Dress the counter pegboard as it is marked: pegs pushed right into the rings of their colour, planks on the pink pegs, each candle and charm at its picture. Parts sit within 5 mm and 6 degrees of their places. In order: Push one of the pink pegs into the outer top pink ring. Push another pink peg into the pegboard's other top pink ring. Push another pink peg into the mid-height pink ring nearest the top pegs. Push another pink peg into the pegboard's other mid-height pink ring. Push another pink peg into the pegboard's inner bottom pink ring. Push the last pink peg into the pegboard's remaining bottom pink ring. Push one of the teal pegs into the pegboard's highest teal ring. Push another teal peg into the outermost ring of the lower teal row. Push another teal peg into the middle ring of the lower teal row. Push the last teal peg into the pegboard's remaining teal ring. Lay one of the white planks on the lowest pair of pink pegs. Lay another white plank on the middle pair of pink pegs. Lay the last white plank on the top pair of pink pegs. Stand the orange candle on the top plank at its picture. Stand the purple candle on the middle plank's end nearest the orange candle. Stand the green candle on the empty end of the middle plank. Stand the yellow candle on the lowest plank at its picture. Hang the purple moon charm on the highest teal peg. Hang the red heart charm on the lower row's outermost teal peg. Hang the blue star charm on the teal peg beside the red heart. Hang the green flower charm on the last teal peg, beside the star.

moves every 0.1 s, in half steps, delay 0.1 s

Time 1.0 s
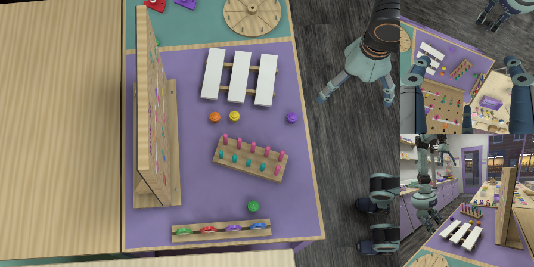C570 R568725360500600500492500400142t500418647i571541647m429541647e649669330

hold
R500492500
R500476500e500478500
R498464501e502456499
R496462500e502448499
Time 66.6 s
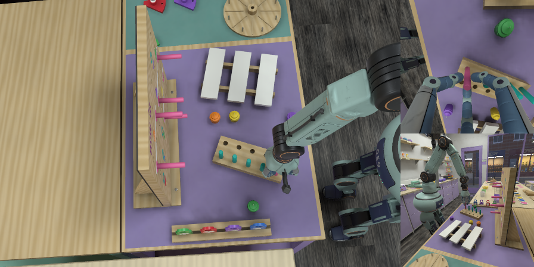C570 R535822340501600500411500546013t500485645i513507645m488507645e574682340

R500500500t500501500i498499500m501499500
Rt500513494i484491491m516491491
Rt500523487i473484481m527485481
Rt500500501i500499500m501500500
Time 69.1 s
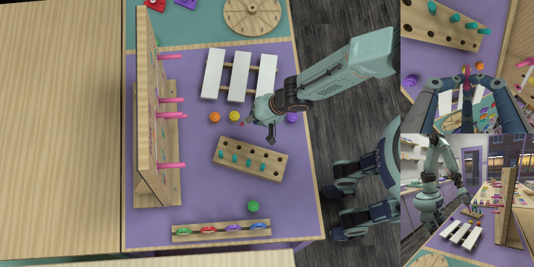C570 R513807380453587514429453552007t500488645i509506644m490506644e582677356

R438518604503504554500
R437520593501502555500
R436520585498498554500
R436520576497494554500
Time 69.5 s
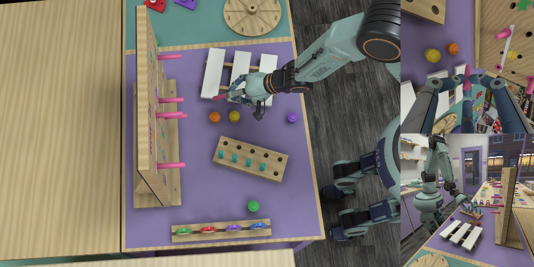C570 R501810399427566516449431552007t500488645i509506644m490506644e575686368

R437520569495492555500
R436520558495490555500
R438518546497486554500
R441514534499484551500
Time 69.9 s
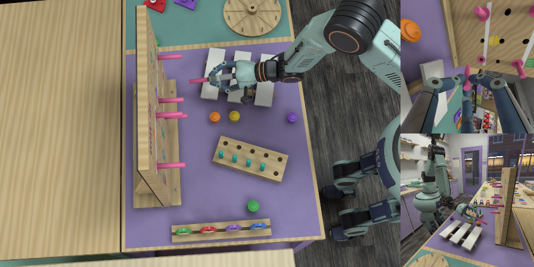C570 R484813414404528507479417552007t500488645i509506644m490506644e564714388

R445512523501484546500
R456510509503486534500
R468508502503490525500
R481502498500494515500
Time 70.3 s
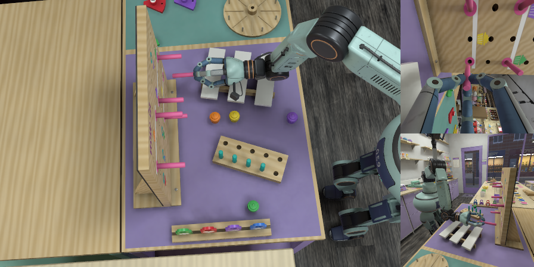C570 R474814418400503498497413549007t500488645i509506644m490506644e561733394

R489502496
R495500498
hold
Ri475486481m526483479
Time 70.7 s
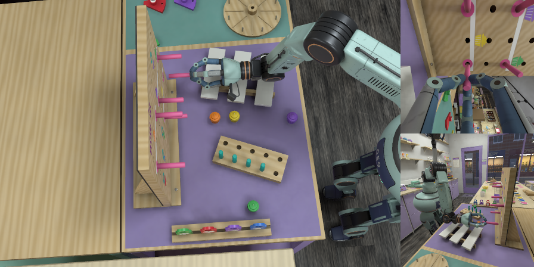C570 R473814417400500496498413549007t500488645i509506644m490506644e560735394

hold
hold
R491500500501500497500
R485498500500498496500
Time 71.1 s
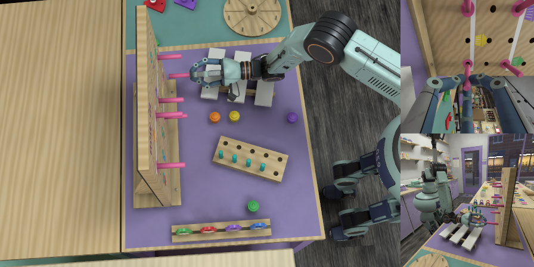C570 R472814417400500497498413549007t500488645i509506644m490506644e560735394

R482498499500498496500
R485498500
R485500500
R487500500
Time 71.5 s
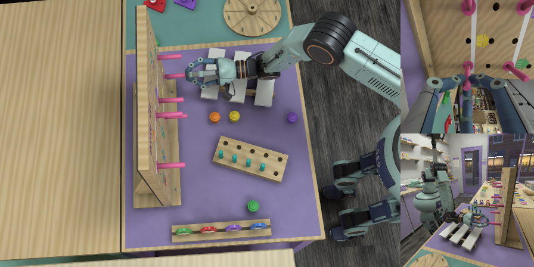C570 R469813417400503496495413549007t500488645i509506644m490506644e560735393

R487500500
R488500499
R490500498
hold
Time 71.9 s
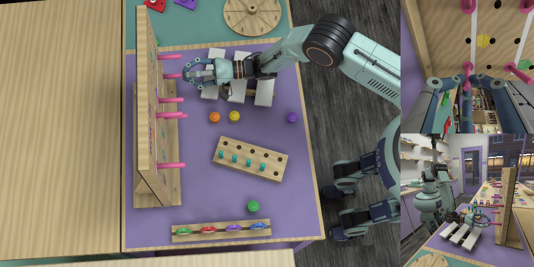C570 R467813417400503496496413549007t500488645i509506644m490506644e559735393

hold
hold
R482500499
R471500498
R470500496
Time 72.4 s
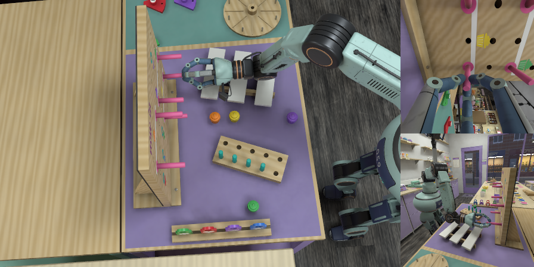C570 R466814417400503496495413549007t500488645i509506644m489506644e559736393

R474500497
R479500498
R484500499
hold
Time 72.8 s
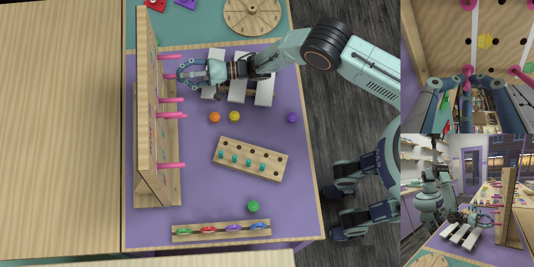C570 R462814417400503496495413549007t500488645i509506644m489505644e558738391

hold
R493500499
R497500499t500516491i482488488m521487485
R497500499t500506497i493496496m508495496
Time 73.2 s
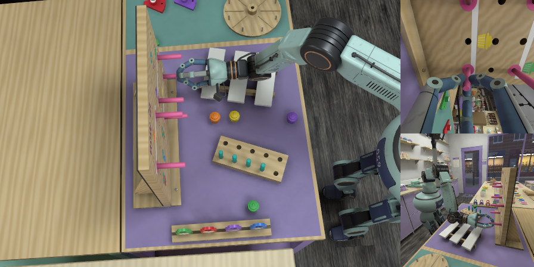C570 R462814417400503496495413549007t500488645i509506644m489505644e558737391

R497500499t500499500i501500500m499500500
Rt500497500i502502500m498501500
Rt500496500i503502500m497502500
hold
hold
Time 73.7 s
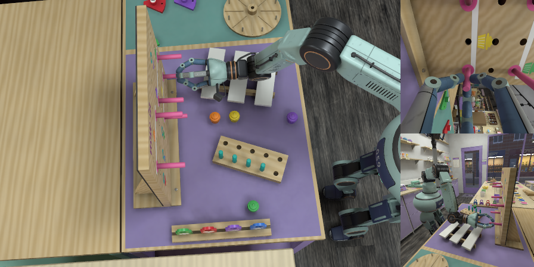C570 R462814417400503496495413549013t500485645i511508644m487507645e558737391

Ri502501500m499501500
Rt500498501i504501501m497502501
Rt500497501i504502502
Rt500497501i504502502m497502501
Rt500497501m498502501
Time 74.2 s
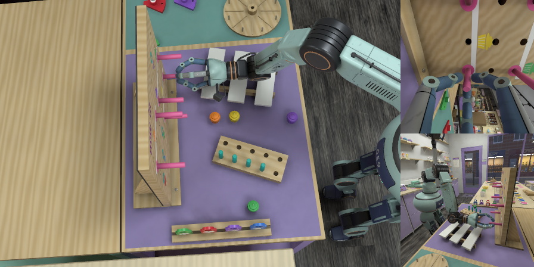C570 R462814417400503496495413549020t500482646i515509645m484509645e558737391

Ri502501501
R504500500m499501501
R525500502
R547500502499502498500
R551496496497508484500
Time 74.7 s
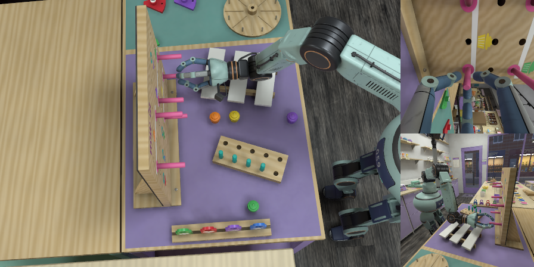C570 R464814417400503496495413549026t500479647i518511647m482511647e559736392

R545494488492512468500
R539488471491516458500
R538488454493516451500
R534486440494516448500
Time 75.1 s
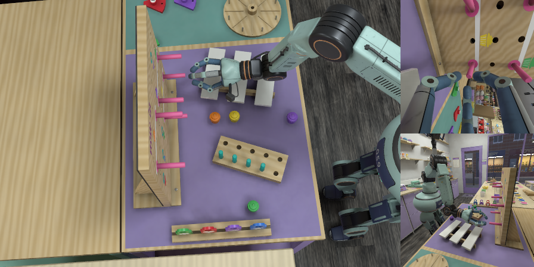C570 R475813413404527505480418554026t500479647i518511647m482511647e562714385

R534484429494516448500
R532484417494514448500
R528484408493514446500
R524486403493512446500
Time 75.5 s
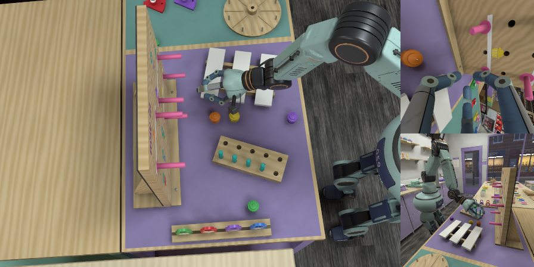C570 R482811400419557512461431561026t500479647i518511647m482511647e566698372

R522488400491512447500
R519490399489514448500
R517494399487514449500
R515502403485514449500
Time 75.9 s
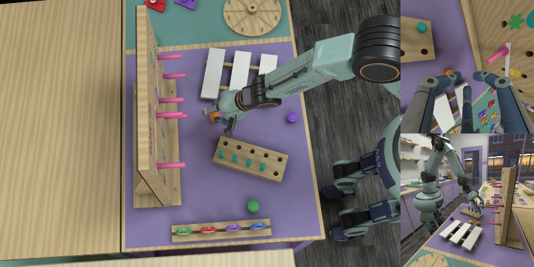C570 R489809376452587514444458571026t500479647i518511647m482511647e570686353

R510510407484514450500
R505518425483514453500
R503524444483514457500
R501528464487512466500
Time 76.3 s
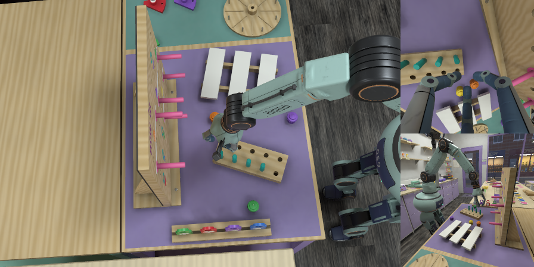C570 R492811360482598507441484579026t500479647i518511647m482511647e566690348

R501526482492508477500
R499518494495504489500
R500510500
hold
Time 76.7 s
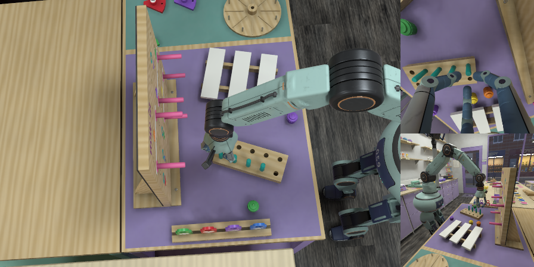C570 R493816354500600500445500584026t500479647i518511647m482511647e559699347

hold
hold
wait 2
R496518502
R495534503499502498500
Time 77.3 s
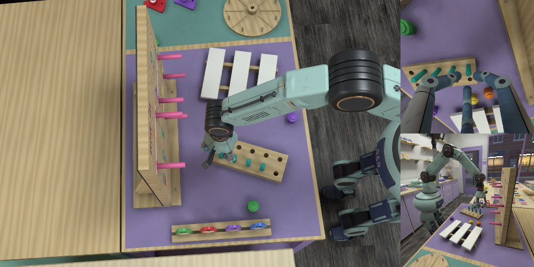C570 R493817354500600500445500584026t500479647i518511647m482511647e559699347

R496544502
R498544501500500500500t500501500i500499500m501499500
R500534500t500506498i493495497m508495497
R502520499t500503500i498498500m503498500
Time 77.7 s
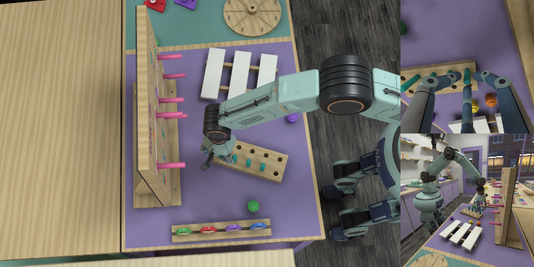C570 R492827355501600500446501584026t500479647i518511647m482511647e555706348

R500508500t500507497i490494495m510494495
Rt500498501i501501501m499501501
R500500500t500499501m498501501
Rt500501500i499500500m501500500
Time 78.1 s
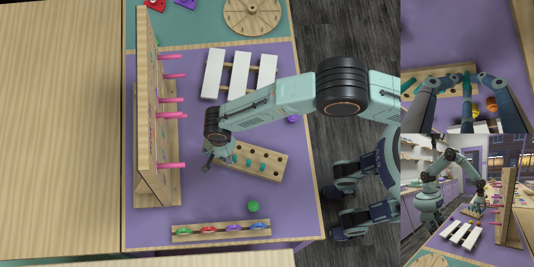C570 R492828355501600500446501584012t500484645i512507644m489507644e554707348

Rt500513494i485491491m515491491
Rt500522488i474485481m527485481
Rt500499501i502501501m498501501
Rt500507497i491495496m509495496
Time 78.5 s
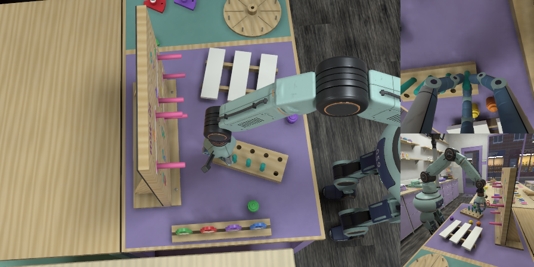C570 R492828355501600500446501584008t500486644i510506644m491506644e554707348

Rt500517491i480489487m519489487
Rt500522486i473485479m526485479
hold
Ri475485480
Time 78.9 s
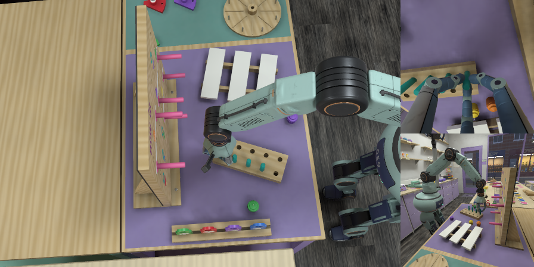C570 R492828355501600500446501584008t500487645i510506644m491505644e554707348

Rm524486480
hold
R500498500
R500486500
R500468500
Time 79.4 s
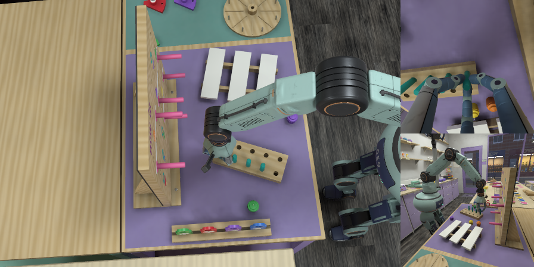C570 R492828355501600500446501584007t500487644i510506644m491505644e555707348

R500450500
R499436503502500504500
R500432509507494515500
R499430518512490530500
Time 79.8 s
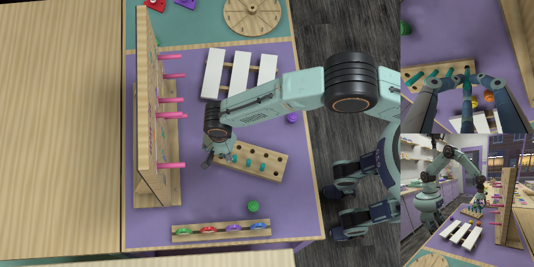C570 R492816355498600501445498584007t500487644i510506644m491505644e561697347

R498424529514488540500
R495420542515488546500
R490418551515488551500
R488420556515488551500
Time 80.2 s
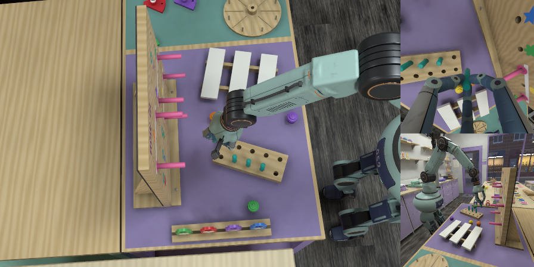C570 R490802362472595509442476578007t500487644i510506644m491506644e572684348

R487422557515488551500i475484480m524486481
R484422560513490551500
R481422564513490551500
R478424567513488551500
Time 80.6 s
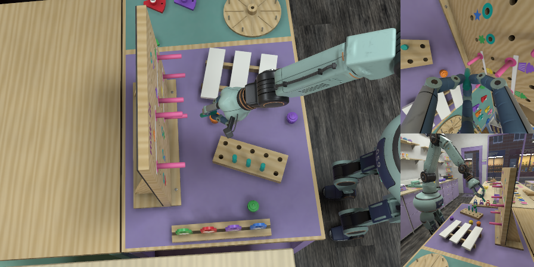C570 R486782376433573514453444568007t500487644i510506644m491506644e586673352

R474428567513488551500
R470430564511486552500
R466436560511484552500
R464444556511484552500
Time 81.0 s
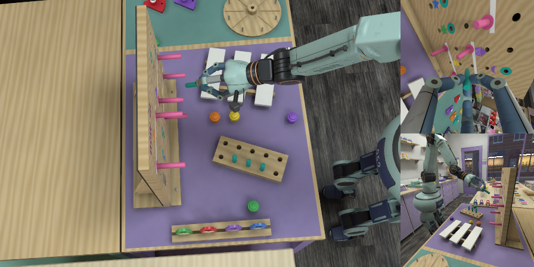C570 R480765390410542511472424558007t500487644i510506644m491506644e587674359

R459454550509484549500
R456464538508482545500
R460480523505484535500
R468492512505488524500
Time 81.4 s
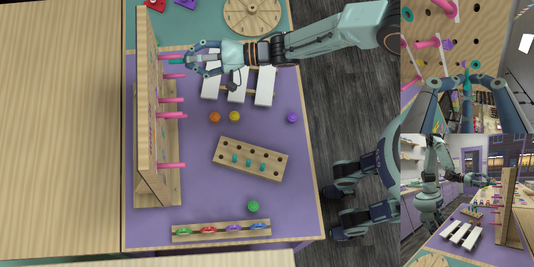C570 R472755398401512502491415551007t500487644i510506644m491506644e581681367

R480498505504494514500i475483479
R487500501
hold
hold
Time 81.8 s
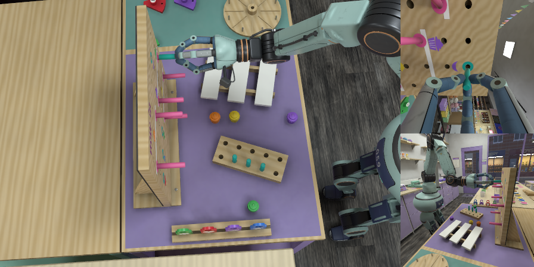C570 R467754399400501497498413548007t500487644i510506644m491505644e576686371

hold
hold
hold
R492500502499496498500
R483498501498492496500
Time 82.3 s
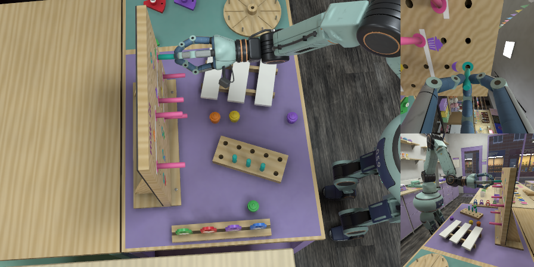C570 R467754399400501496497413549007t500487644i510506644m491505644e576686371

R481500502
R483500501
R484500499
R488500499
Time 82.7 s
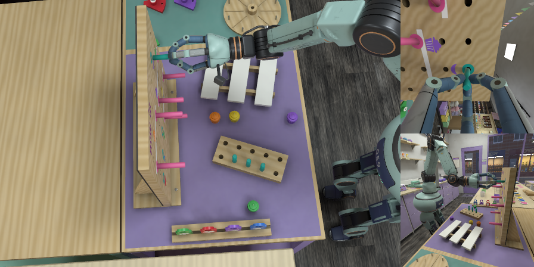C570 R463754400400502493495413549007t500487644i510506644m491505644e574688372

R488500499
R487500500
R488500499
hold
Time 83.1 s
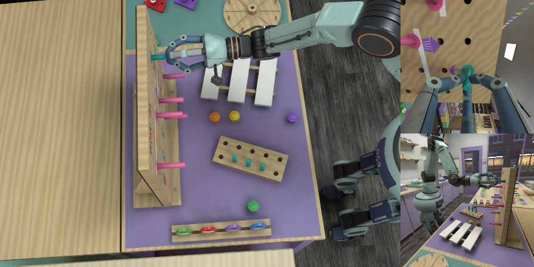C570 R461754400400502493495413549007t500487644i510506644m491505644e573689372

hold
hold
R481502498
R468502497
R468500497
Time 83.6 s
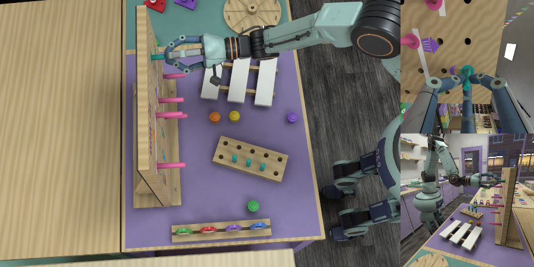C570 R460754400400502493495413549007t500487644i510506644m491505643e573690372

R472500497
R479502498
R484502499
hold
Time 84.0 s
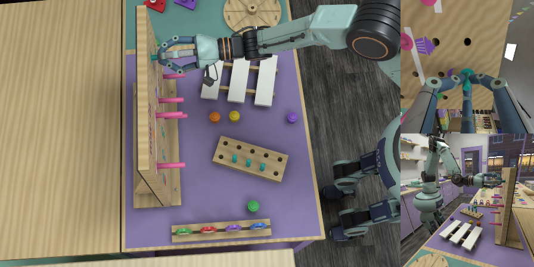C570 R456753399400502493495413549007t500487644i510506644m491505643e571691372

hold
R493502499
R499502498t500515492i481487486m518490488
R499502498t500505497i493495496m507496496
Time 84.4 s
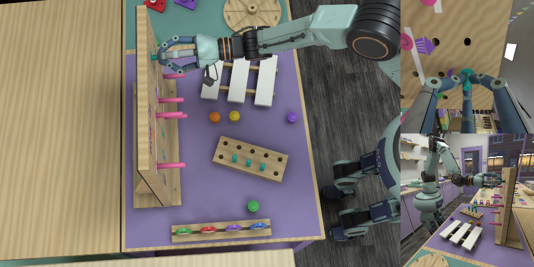C570 R456753399400502493495413549007t500487644i510506644m491505643e571691372

Rt500499500i501500500m499500500
R497502499t500497500i502501500m498501500
Ri502501500m498501500
hold
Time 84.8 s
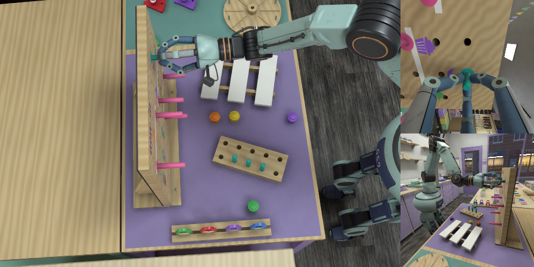C570 R456753399400502493495413549012t500485644i512507644m489507644e571691372

hold
Rt500501500
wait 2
R525500502
R552500503501502497500
R564506495498510486500
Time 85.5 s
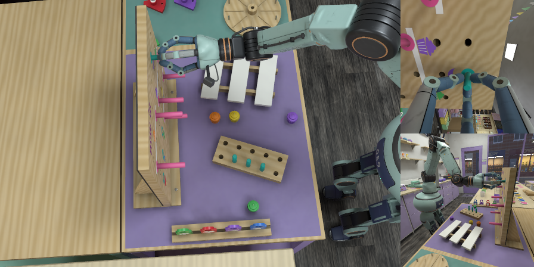C570 R460754399400503494495413549014t500485644i513508644m488507644e574688372

R561516480493518470500m499501500
R554528460491520458500t500497501i502501501m497502501
R549542444491520451500t500496502i504502502m495503502
R545552435490520450500t500495502
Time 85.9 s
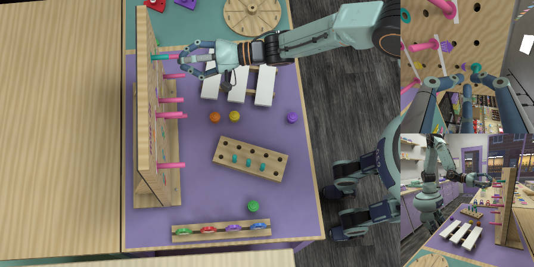C570 R473759394404526505481418555016t500484645i513508645m487508644e584676361

R541556431490518450500i504502502m496502502
R539560427489514448500
R540562424489512448500
R543562425487512449500t500499500
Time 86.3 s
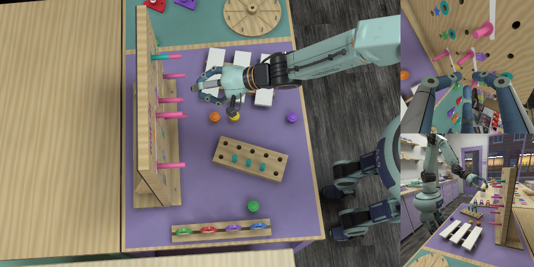C570 R482773379421560513461435565025t500480646i518510647m482510646e588672352

R543564427486512447500
R541566432486512447500
R541572432486510447500
R541578437485510448500
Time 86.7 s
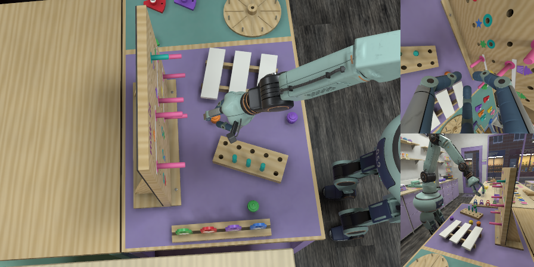C570 R491786365447584512448456573025t500479646i518510647m482510647e586673348

R540580448485510449500
R534586460486510451500
R524586471489510457500
R515574484491510467500
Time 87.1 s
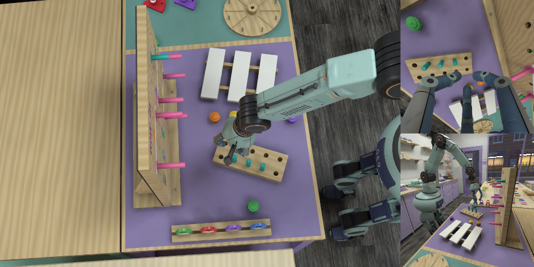C570 R501806352487599504443489581026t500479646i518510647m482510647e570686345

R507556492493506479500
R504534498496502491500
R501514502
R501504502500500500500
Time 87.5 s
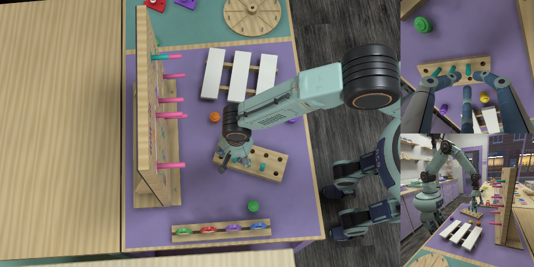C570 R503817351500600500445500584026t500479646i518510647m482510647e564693345

R500500500
hold
hold
hold
R499518503
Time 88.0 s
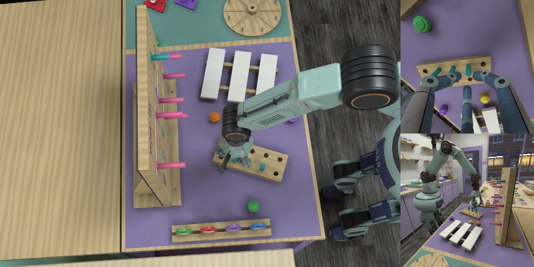C570 R503817351501600500445500584026t500479646i518510647m482510647e564693346

R497534503
R497544503
R498544501t500501500i499500500
R500534500t500505498i492496497m507496497
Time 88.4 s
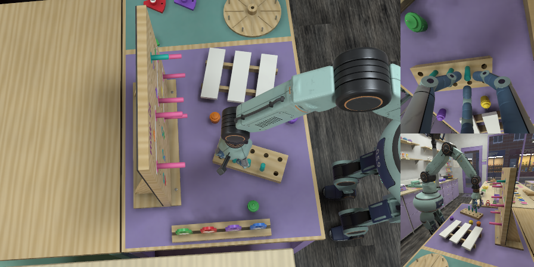C570 R503824351501600500445500584026t500479646i518510647m482510647e560698346

R500520500t500503500i498499500m502499500
R500510500t500507497i490494495m510494495
Rt500500501i502501501m499501501
R500500500t500504498i494496497m506497497
